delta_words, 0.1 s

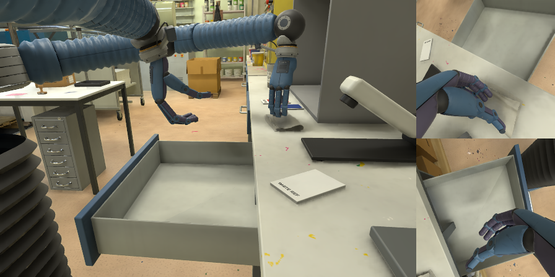R -28 153 653, 78 56 29, -52 83 -20, 52, tips 15 8 144, 23 75 142, 6 75 142, -10 76 137. L 221 204 832, 18 90 40, 37 -44 81, 52, tips 15 -8 144, 23 -75 143, 6 -75 142, -10 -76 138. Camera 1111, -1 35 94, 100 3 0

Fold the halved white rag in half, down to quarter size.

R left 46 up 5 near 19 tipaway 2 tipright 5 open 1t500500500i500500500m500500500 L right 7 down 10 near 5 ccw 13 open 1t500500500i501500500m500500500
